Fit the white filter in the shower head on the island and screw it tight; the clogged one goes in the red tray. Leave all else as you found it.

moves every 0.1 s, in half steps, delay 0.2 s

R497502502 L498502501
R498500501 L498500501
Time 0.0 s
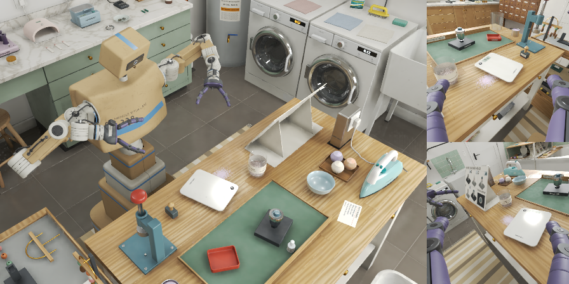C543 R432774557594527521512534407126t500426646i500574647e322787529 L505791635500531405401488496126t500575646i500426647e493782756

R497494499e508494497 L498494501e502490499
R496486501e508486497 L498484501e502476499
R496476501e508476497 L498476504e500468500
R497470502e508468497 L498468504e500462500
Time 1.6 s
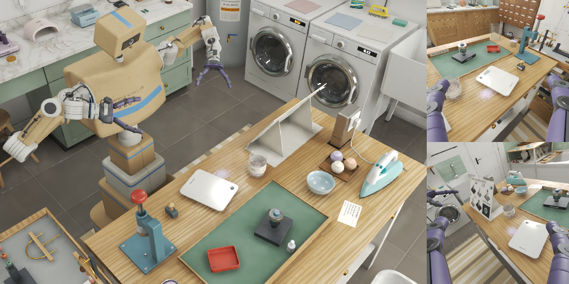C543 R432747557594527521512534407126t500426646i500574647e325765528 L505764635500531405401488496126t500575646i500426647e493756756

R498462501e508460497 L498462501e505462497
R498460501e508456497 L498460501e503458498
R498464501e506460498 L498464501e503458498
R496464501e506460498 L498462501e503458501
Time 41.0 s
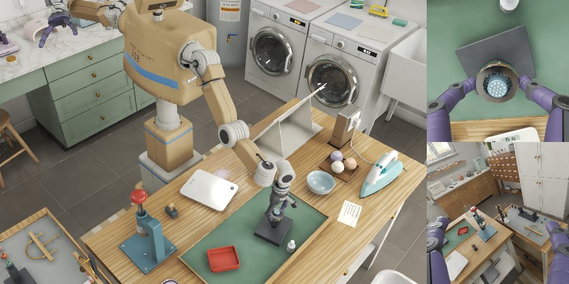C543 R354696610516527405406534493126t500426646i500574647e330713718 L566823498500600500433500426051t500534646i500466646e523753536

L501500503500384500500
L498498504500382500500
L498498504500384500500
L501498503499388502500
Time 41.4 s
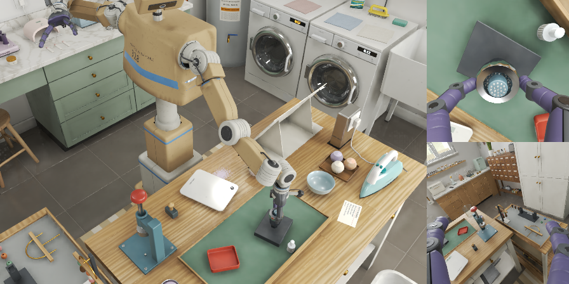C543 R354697610516527405406534493126t500426646i500574647e330713718 L566823498500600500509500400051t500534646i500466646e523747531

L501498503500404500500
L501498503500426500500
L499498502500456500500
hold
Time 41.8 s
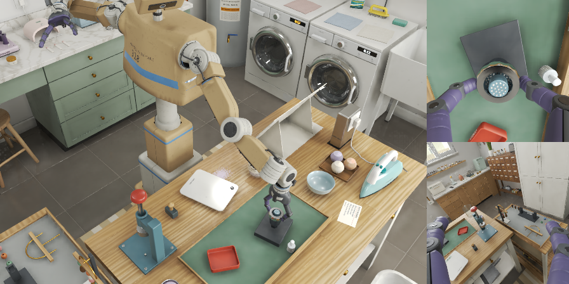C543 R354696610516527405406534493126t500426646i500574647e330713718 L566823498500600500576500435051t500535646i500467646e525743529

L501500503500498500500
hold
hold
hold
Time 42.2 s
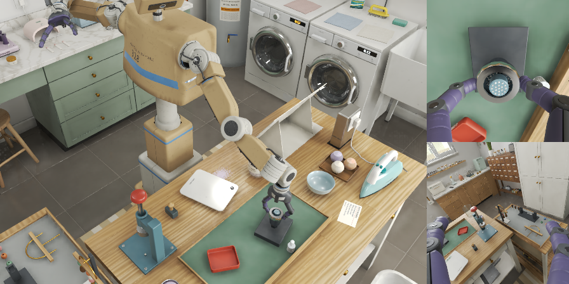C543 R354696610516527405406534493126t500426646i500574647e330713718 L566823498500600500587500451051t500535646i500466646e525742529

L500500504
hold
hold
hold
L500490504500510500500
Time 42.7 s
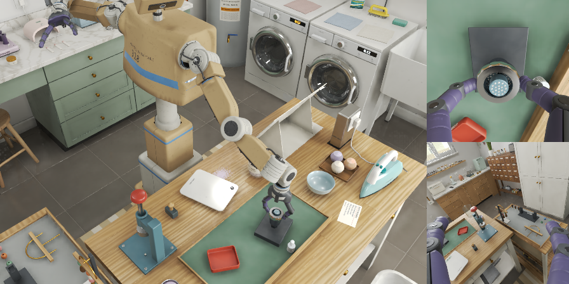C543 R354696610516527405406534493126t500426646i500574647e330713718 L566823498500600500587500451051t500535646i500467646e525742529

L500478504500520500500
L506470502498524499500e498518510
L504468502498528499500e504554536
L493468501500538500500e519566558
